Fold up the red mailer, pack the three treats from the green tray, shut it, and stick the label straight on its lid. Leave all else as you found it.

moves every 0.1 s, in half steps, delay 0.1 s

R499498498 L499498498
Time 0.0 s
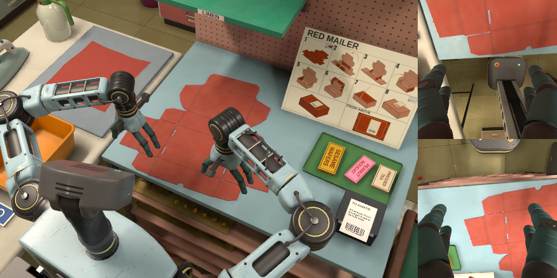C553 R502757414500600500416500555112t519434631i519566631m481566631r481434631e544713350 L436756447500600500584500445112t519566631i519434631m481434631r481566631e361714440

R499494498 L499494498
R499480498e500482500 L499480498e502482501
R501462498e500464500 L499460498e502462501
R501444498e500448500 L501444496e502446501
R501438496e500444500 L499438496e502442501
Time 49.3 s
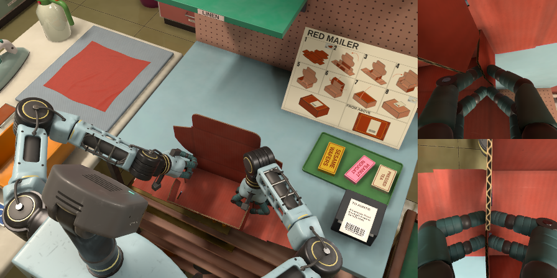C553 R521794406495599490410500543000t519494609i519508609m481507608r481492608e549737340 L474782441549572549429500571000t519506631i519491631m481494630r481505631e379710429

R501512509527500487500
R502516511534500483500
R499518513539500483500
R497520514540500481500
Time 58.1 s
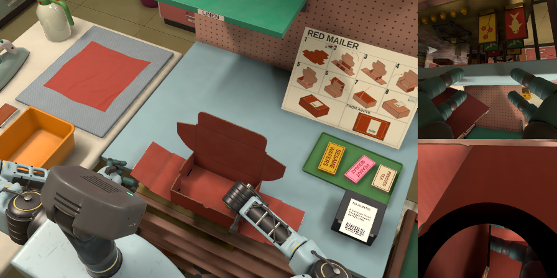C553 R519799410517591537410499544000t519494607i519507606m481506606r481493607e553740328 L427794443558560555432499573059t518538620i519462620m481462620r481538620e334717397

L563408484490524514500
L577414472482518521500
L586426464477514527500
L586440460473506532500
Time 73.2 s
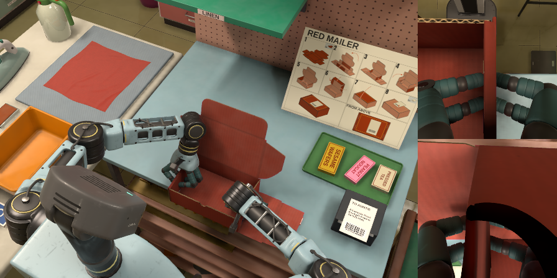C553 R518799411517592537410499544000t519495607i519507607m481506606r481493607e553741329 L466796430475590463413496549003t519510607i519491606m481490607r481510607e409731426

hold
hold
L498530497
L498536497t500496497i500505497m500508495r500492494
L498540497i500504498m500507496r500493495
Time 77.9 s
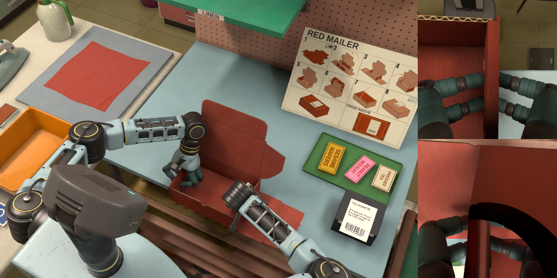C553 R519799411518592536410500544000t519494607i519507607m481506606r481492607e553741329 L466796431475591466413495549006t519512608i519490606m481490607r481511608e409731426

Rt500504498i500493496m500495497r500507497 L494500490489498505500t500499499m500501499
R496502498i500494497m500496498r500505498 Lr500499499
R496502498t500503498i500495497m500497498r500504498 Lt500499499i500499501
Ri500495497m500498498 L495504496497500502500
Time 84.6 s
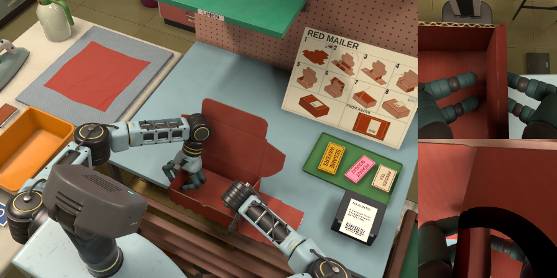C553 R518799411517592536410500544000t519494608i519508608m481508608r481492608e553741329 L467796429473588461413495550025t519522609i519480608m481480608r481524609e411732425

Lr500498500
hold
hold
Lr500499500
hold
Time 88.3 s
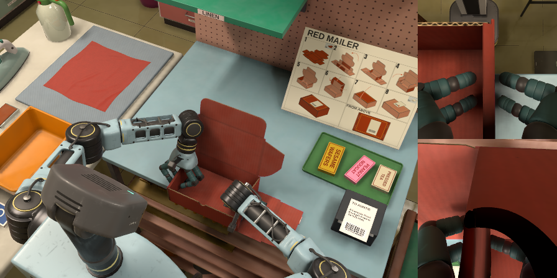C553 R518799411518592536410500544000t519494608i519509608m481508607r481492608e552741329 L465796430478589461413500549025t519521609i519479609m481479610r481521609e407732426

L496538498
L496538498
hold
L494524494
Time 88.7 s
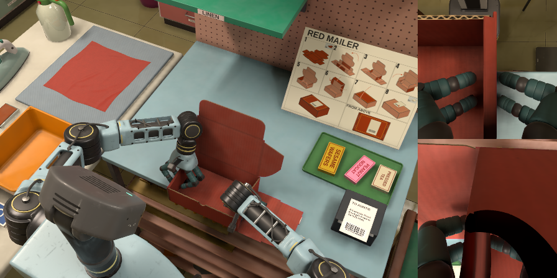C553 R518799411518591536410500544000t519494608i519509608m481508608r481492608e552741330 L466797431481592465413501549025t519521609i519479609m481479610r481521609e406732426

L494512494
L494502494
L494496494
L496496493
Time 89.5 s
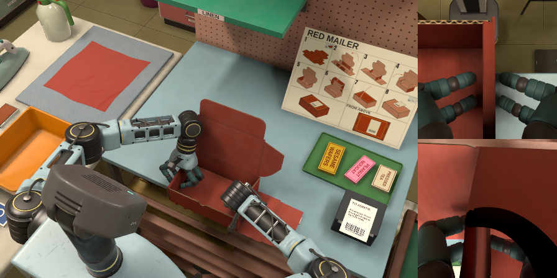C553 R518799411518592536410500544000t519494608i519509608m481508607r481492608e552741329 L465796430478590461413500549025t519521609i519479609m481479610r481521609e407732426

L498500497499500506500t500495500i500505500m500506499r500495500
L498500497499500510500
Lt500495500r500495500
L499500498t500495500i500504500m500505500r500495500
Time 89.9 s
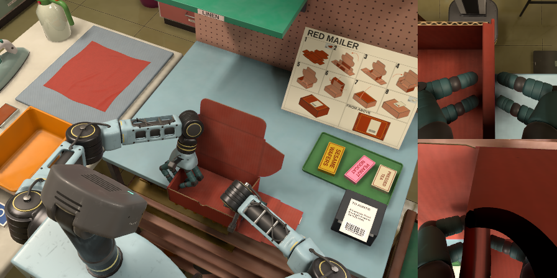C553 R518799411518592536410500544000t519494608i519509608m481508607r481492608e552741329 L465796430476589461413498549017t519517609i519483609m481483609r481518609e408732426

Lt500499499i500502499m500502499r500498499
Lt500495497i500508496m500508496r500492496
Lt500498499i500502499m500503499r500497499
Lt500495497i500506496m500507496r500493496
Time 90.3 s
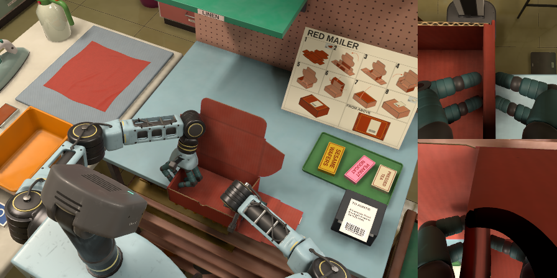C553 R518799411518592536410500544000t519494608i519509608m481508607r481492608e552741329 L465796430475589461413497549008t519513607i519488607m481488608r481512607e409732426

Lt500501502i500499502m500499502r500501502
Li500498503m500498502r500502503
Lt500502503
Li500498502m500498501r500502502
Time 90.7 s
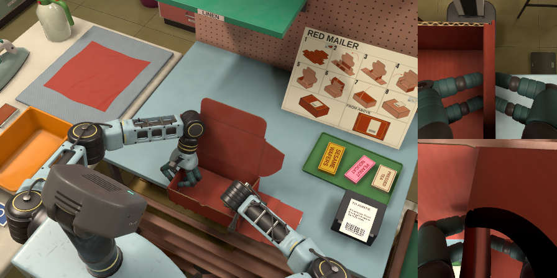C553 R518799411518592536410500544000t519494608i519509608m481508607r481492608e552741329 L465795430475589461413497549009t519513609i519487609m481487609r481513609e409732426

Lt500501500i500499501m500499501r500501500
Lt500500499i500500499r500500499
L499502498500500504500m500500499
L499508498
L501520497m500501499
L501532497e513506494
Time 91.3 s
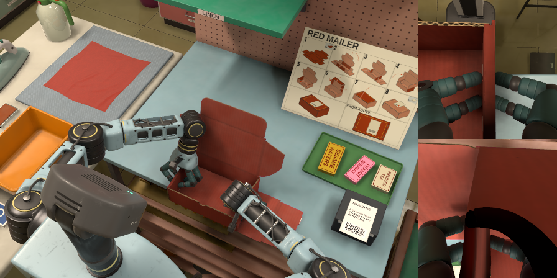C553 R518799411518592536410500544000t519494608i519509608m481508607r481492608e552741329 L465796430474588462413495549010t519513609i519487609m481486609r481513609e409732426

L499544498
L496548498
L495546496
R502502503500500500500 L502502503498500501500m500499500
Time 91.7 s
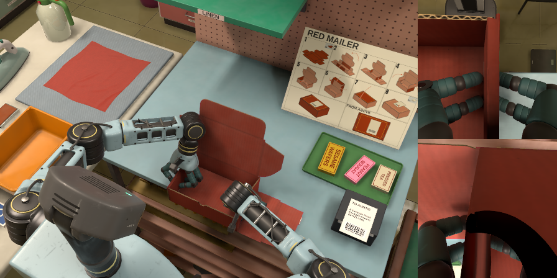C553 R518799411518591537410500544000t519494608i519509608m481508608r481492608e552741330 L466797431477591466413496549011t519514609i519487609m481487609r481513609e408731426

hold
R502502503500500500500
L499502498
hold
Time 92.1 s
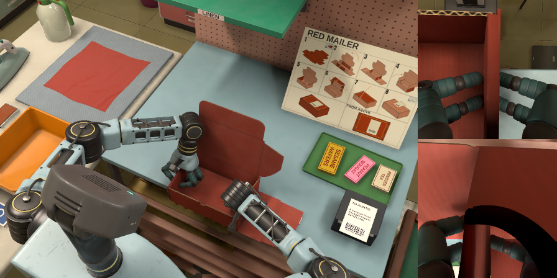C553 R518799411517592536410500544000t519494608i519509608m481508608r481492608e552741329 L466797432478592467413496548011t519514609i519487609m481486609r481513609e407731426

hold
R502510496502500499500
R504514495
R505516492 L499506498497500502500
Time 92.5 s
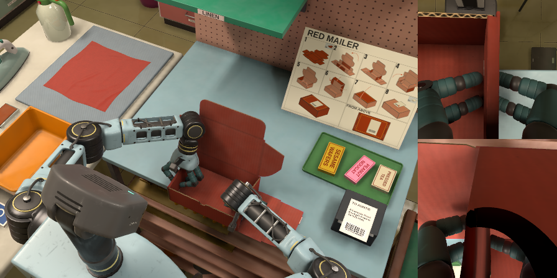C553 R518799411518591536410500544000t519494608i519509608m481508608r481492608e552741329 L466797432477591466413496549011t519514609i519487609m481486609r481513609e408731426

R505516492502500499500
hold
R504514495
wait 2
R501510497 L496504493491500508500
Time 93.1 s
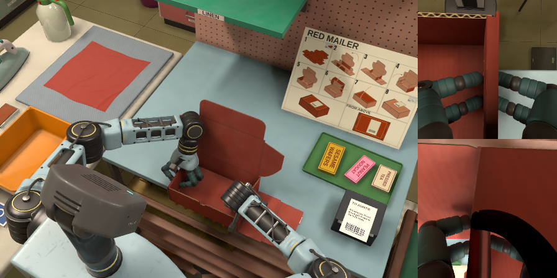C553 R518799411518591536410500544000t519494608i519509608m481508608r481492608e553741329 L466797432477591466413496549011t519514609i519487609m481486609r481513609e408731426

R500508500 L491504489486502511500
R500504500 L490506488
R500502500
L496512493
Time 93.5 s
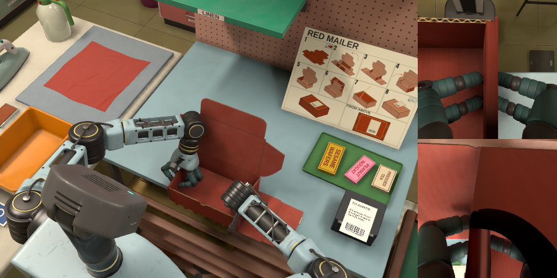C553 R518799411518591536410500544000t519494608i519509608m481508608r481492608e552741329 L465796431474589463413495549010t519514609i519487609m481486609r481513609e409731426

L496512493
hold
hold
R502500496t500501500i500498500m500499500r500501500
R506500494t500500499i500501500m500500499r500500499
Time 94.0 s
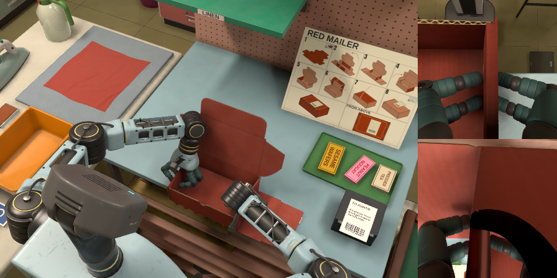C553 R518798411518591537410500544000t519494609i519509609m481508608r481491608e553741329 L465796431474589463413495549010t519514609i519487609m481486609r481513609e409731426

R507498493t500498500i500502500m500502500r500498500
R506498491t500496500i500504500m500504500r500496500
R505498492t500491500i500508500m500508500r500492500
Rt500492500i500506500m500506500r500494500
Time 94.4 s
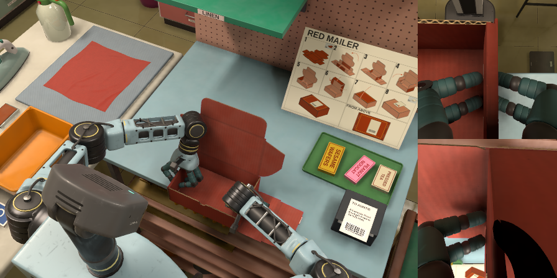C553 R519798410518591537410500544007t519489609i519513609m481512608r481488609e553740327 L465796431474589463413495549010t519514609i519487609m481486609r481513609e409731426

Ri500503500m500504501
hold
hold
L494506494
L494502494496500500500
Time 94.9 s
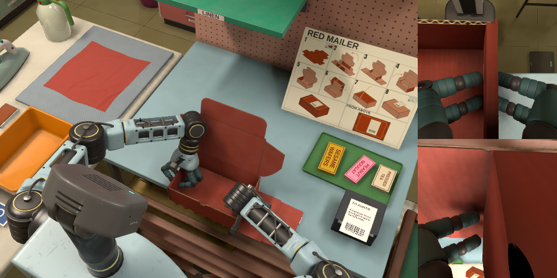C553 R520798410518591537410500544016t519484609i519516609m481516609r481484609e554740327 L465796431474589463413495549010t519514609i519487609m481486609r481513609e409731426

L494502494505502492500
L497502495514502481500
L497502495525502477500
L498500497530500476500
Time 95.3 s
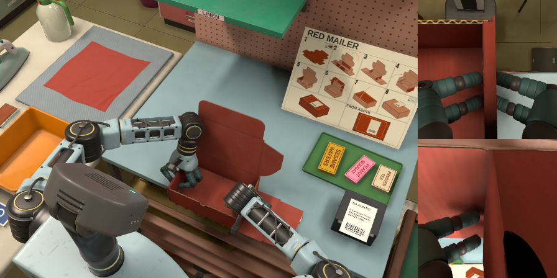C553 R520798410518591537410500544016t519484609i519516609m481516609r481484609e554740327 L465796430480593469413498550010t519514609i519487609m481486609r481513609e403731427

L498500497531500478500
L501500497527500483500e461486506
L501500497519500488500
hold
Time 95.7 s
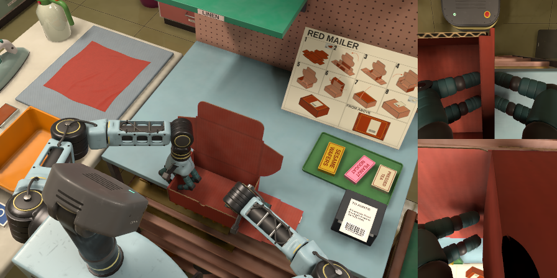C553 R520798410518591537410500544016t519484609i519516609m481516609r481484609e554740327 L465797431490598484413499550010t519514609i519487609m481486609r481513609e396729428

hold
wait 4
L496500498
hold
hold
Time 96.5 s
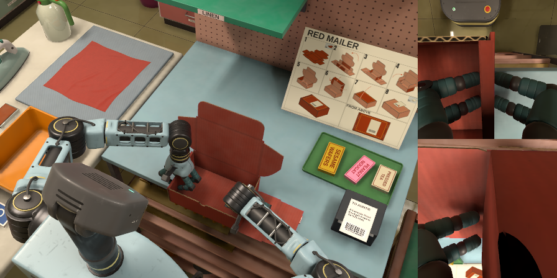C553 R520798410518591537410500544016t519484609i519516609m481516609r481484609e554740327 L465797431491599485413500550011t519514609i519487609m481486609r481513609e395729428

hold
hold
Rt500505500i500495500m500495500r500504500 Li500500501
hold
Rt500505500i500495500m500495500r500504500
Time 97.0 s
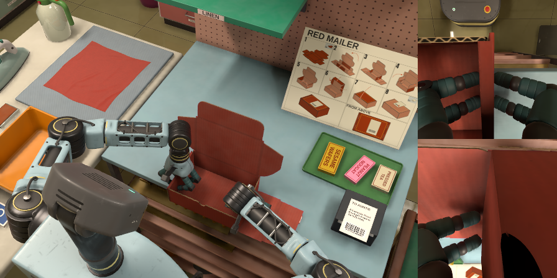C553 R520798410518591537410500544010t519487609i519513609m481513609r481486609e554740327 L465797431491599485413500550011t519514609i519486609m481486609r481513609e395729428

Rt500505500i500495500m500495500r500504500
Rt500505500i500495500m500495500r500504500
Rt500505500i500495500m500495500r500504501
Rt500501500i500495500m500496500r500504500
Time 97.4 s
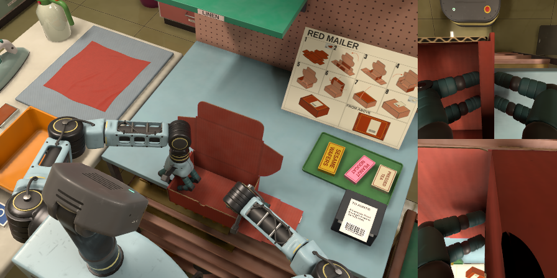C553 R520798410518591537410500544000t519492609i519508609m481507609r481490609e554740327 L465797431491599485413500550011t519514609i519486610m481486609r481513609e395729428

Rt500501499i500498499m500499499r500501499
Rt500503498i500496496m500496497r500503497
Rt500505496i500494494m500494494r500506495
Rt500505496i500493494m500493494r500507495
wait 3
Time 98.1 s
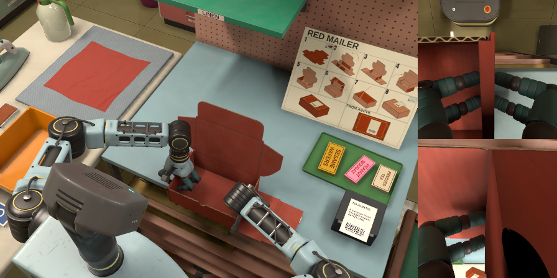C553 R520798410518591537410500544000t519493608i519507609m481506608r481492608e554740327 L465797431491599485413500550011t519514609i519486610m481486609r481513609e395729428

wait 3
R499498498493500504500
R499498498485500507500
R498498497479500511500
R498498497477498512500
R498498497475500513500
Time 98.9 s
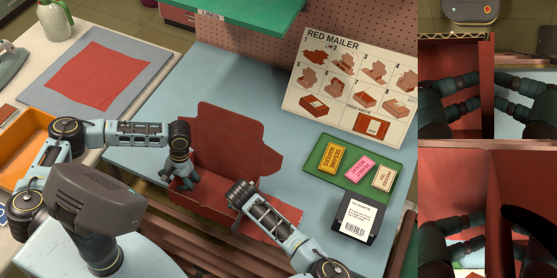C553 R520798409514594530410500544000t519493608i519507609m481506608r481492608e553739329 L465797431491599485413500550011t519514609i519486610m481486609r481513609e395729428

R498500497478500514500
R499500498485500510500
Rm500495497
hold
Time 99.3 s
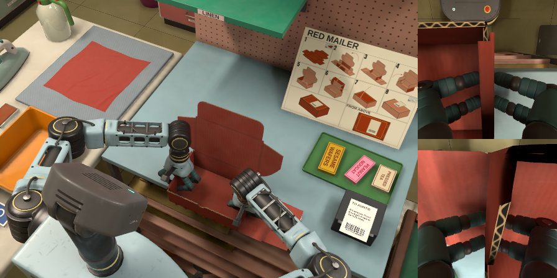C553 R519798409508598519410498544000t519493608i519507609m481506608r481492607e552739332 L465797431491599485413500550011t519514609i519486610m481486609r481513609e395729428

hold
hold
R499502498 L499496498493498504500
R499504498 L499492498482496509500
L499492498473494517500
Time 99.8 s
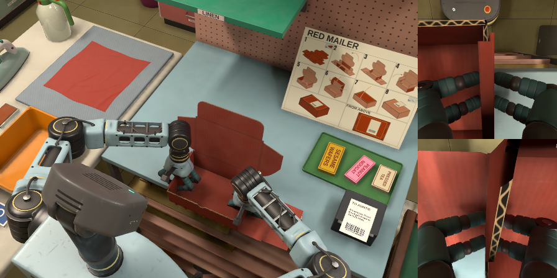C553 R519798409507598519410498544000t519493608i519507609m481506608r481492607e552739332 L465797430490598484413500549011t519514609i519486610m481486609r481513609e396729428

R499506498 L499494498466494521500
L501496497470496524500i500500499
L501496497475498523500
R501506497 L501496497485500517500
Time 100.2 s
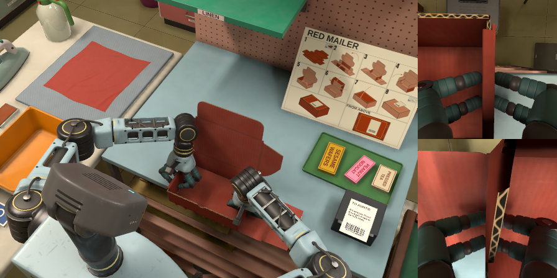C553 R519798409507598519410498544000t519493608i519507608m481506608r481492607e552739332 L465796430480592467412498547011t519514609i519487609m481486609r481513609e405730427

L499498498
hold
hold
hold
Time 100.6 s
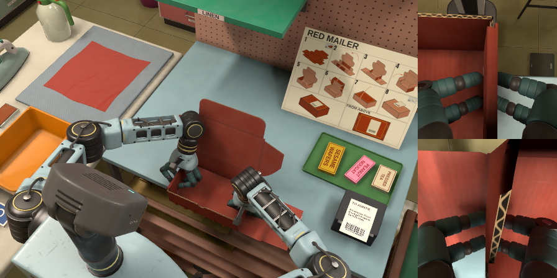C553 R519798409507598519410498544000t519493608i519507608m481506608r481492607e552739332 L465795430475589462412495547011t519514609i519487609m481486609r481513609e408731426

R499508498t500505496i500491493m500493496r500507496 L499500498
R499510498t500508493i500487487m500488491r500512491 L499502498
R499512498t500510492i500485485m500487489r500513489 L499506498
Ri500485487m500487490 L499510498
R501510497r500513490 L500516500
Rr500513491 L500522500
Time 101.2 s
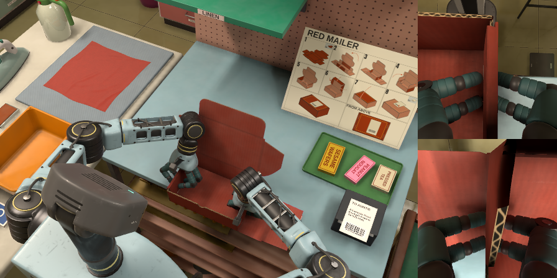C553 R519799409508598519410498544000t519494607i519506607m481505606r481493606e552739332 L465796430475589462412495547011t519514609i519487609m481486609r481513609e408731426

L499528498
L497532499
L496532498
L494528499
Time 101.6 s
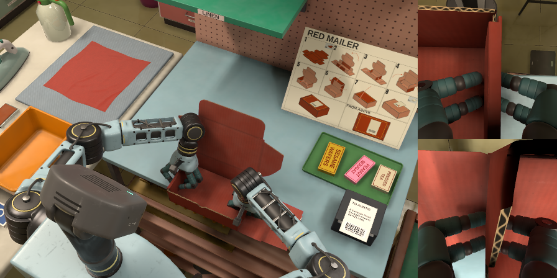C553 R519799409508598519410498544000t519494607i519506607m481505607r481493606e552739332 L465797430476591465412495547011t519514609i519487609m481486609r481514609e408731426

L493516497
L492506495
L492496495
L495490496t500499500
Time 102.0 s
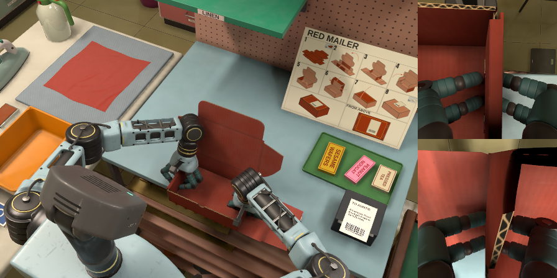C553 R519799409507598519410498544000t519494607i519506607m481505607r481493606e552739332 L465797430476591466412495547011t519514609i519487609m481486609r481514609e407731426

L495490496
Lt500499500
hold
hold
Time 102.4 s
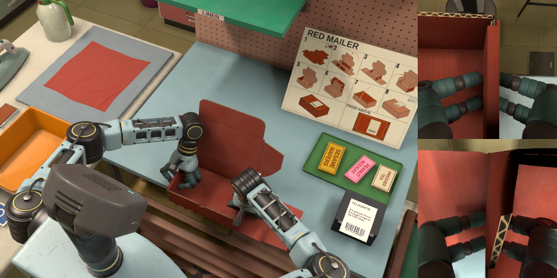C553 R519799409508598519410498544000t519494607i519506607m481505607r481493606e552739332 L465796430475589463412495547011t519514609i519487609m481486609r481513609e407731426

hold
R499506498 L500500500499500498500i500505500m500505500r500495500
R497506499i500485486m500488492 L499500503497500495500
R496504500 L499502503496502493500m500505500r500495500
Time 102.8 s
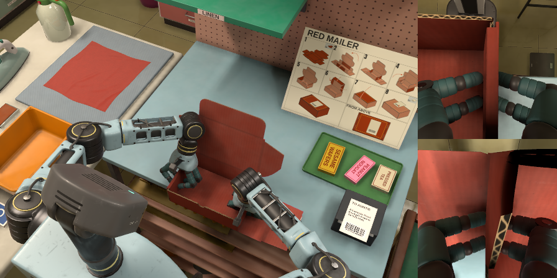C553 R519799409508598519410498544000t519494607i519506607m481505607r481493606e552739332 L465796430475589462412496547008t519513609i519489609m481488609r481511609e407731426

R496502500 L498502501496502493500t500497498i500502498m500502498r500497498
R496502500500500500500 Lt500493495i500508493m500509493r500491492
R496500500 L497502499498500497500t500490492i500514487m500514487r500485486
R493500497 L499500498499500498500t500490492i500515486m500515486r500484486
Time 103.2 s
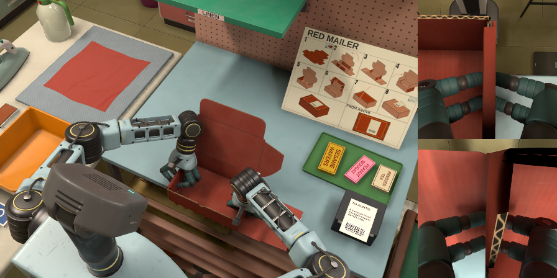C553 R519799409508598520410498544000t519494607i519506607m481505607r481493606e552739332 L465796430478589461412499548004t519511607i519491608m481490608r481510608e406732426

R494502494500502500500 L499500498499502498500t500491493i500515488m500514487
R492502491 L498500497t500492494i500514489m500514488r500485488
R494502490 L497500495500504500500
R492502488500502500500 L497500495500504500500
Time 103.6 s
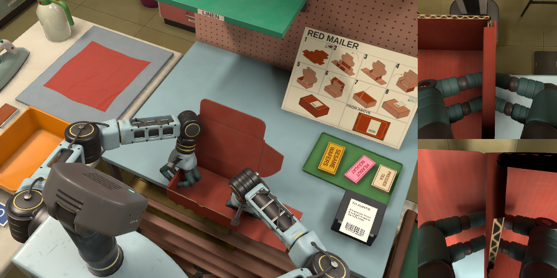C553 R518798409508598520411498545000t519494607i519506607m481505607r481493607e552740332 L464796430478589461413500549003t519510607i519491607m481491608r481510608e406732426

R494502490500504500500 L497500495500504500500
R495502492
hold
hold
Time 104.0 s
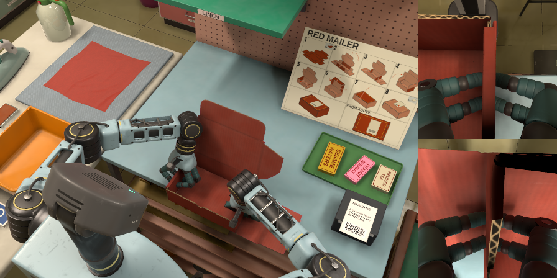C553 R517798408508598520412498547000t519494607i519506607m481506607r481493607e552740331 L464796430477589461414500550003t519510607i519491607m481491608r481510608e406732426

hold
Rt500505497i500492494m500493496r500507496 L499508498
R498498497t500500499i500500499m500500501r500499500 L499514498
R500478496t500498500i500502500m500502500r500498500 L499514498
R500452493t500496499i500504499m500504499r500496499
R501420487t500490500i500510500m500512500r500490500
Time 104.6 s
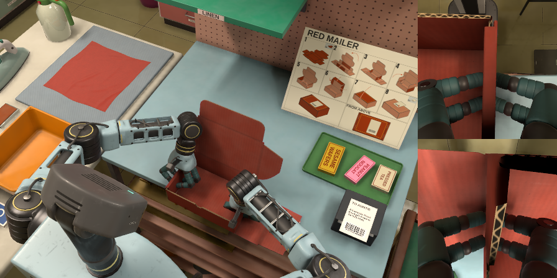C553 R517796407508598520412498547002t519491608i519509608m481508608r481490607e552739331 L464797430478590462414500550003t519511607i519491607m481491607r481510608e406732426

R502398480t500480504i500521503m500522503r500479505
R509390473503498498500t500475512i500527512m500528512r500477512
R518392469510494494500t500482510m500521511e530452469
R526416469521490489500t500489507r500488508
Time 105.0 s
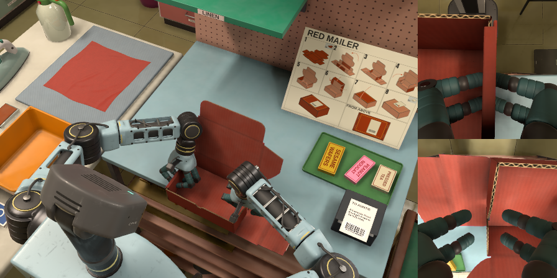C553 R518779403509597522411498546050t519467617i519533617m481533617r481469617e556733328 L464797430478590462414500550003t519510607i519491607m481491607r481510608e406732426

R528444473530486483500
R530468476536482482500
R530482476538482481500
R532490475540480481500
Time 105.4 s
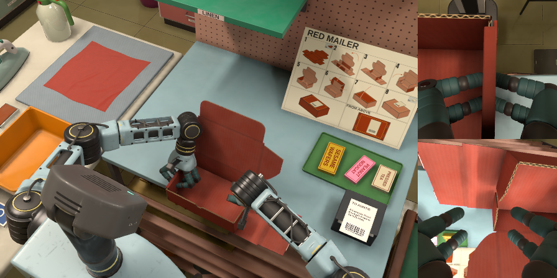C553 R523771399515590541407499537059t519463620i519538620m481537620r481463620e561729317 L464797430478590462414500550003t519510607i519491607m481491607r481510608e406732426

R535496473540480481500
R540500470539478487500
R545506467537476491500
R544508469531474497500
